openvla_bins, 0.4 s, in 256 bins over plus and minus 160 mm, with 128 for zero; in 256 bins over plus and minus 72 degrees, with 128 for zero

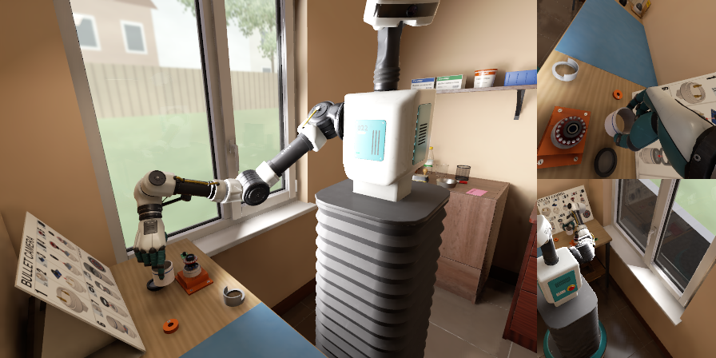R -294 246 705, 3 96 28, 32 25 -91, 31, tips 15 14 125, 15 77 125, 6 44 66, -9 40 58, -21 39 53. Base. Camera 520, -5 -96 -28

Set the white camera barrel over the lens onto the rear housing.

157 78 158 128 120 125 45 128 128 128 128 128 128 128 129 127 127 129 127 128 128 128 128 128 128
